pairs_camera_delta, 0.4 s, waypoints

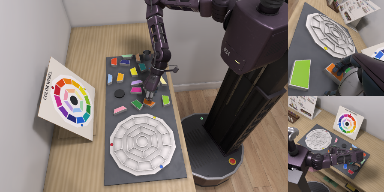R 45 -5 1052, 1 58 81, -51 70 -50, 42, tips 13 13 104, 20 67 105, 5 67 105, -8 34 55, -18 33 50. Base. Camera 893, -2 -59 -81

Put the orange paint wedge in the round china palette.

position x=-5 y=+7 z=+3 grip=+3 thumb thumb_x=+0 thumb_y=-3 thumb_z=+0 index index_x=+0 index_y=+1 index_z=+0 middle middle_x=+0 middle_y=+1 middle_z=+1 ring ring_x=+0 ring_y=+0 ring_z=+1 little little_x=+0 little_y=+1 little_z=+1 | base forward=+0 left=+0 turn_left=+0.0
